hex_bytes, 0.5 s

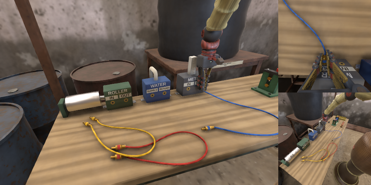R 329 362 695, 0 100 0, -96 0 -29, 11. Base. Camera 1260, -3 47 88, 100 7 0

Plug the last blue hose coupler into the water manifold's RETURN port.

8067FB7FB800800800C377FB8007FE
